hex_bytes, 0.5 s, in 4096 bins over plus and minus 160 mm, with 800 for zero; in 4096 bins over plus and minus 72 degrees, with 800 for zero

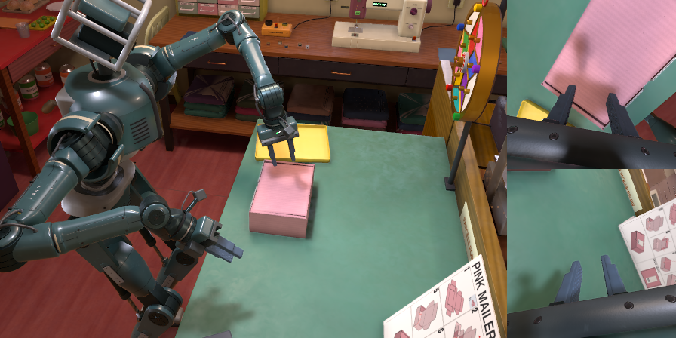R -52 826 775, 77 63 0, 59 -72 -36, 30. L 84 852 1185, 20 98 -5, -96 18 -21, 46. Base. Camera 1848, 0 60 80, 100 1 0

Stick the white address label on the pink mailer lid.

2B97CD61F7EF8A56BCBAB7325718238BC8505F3BA6800800800
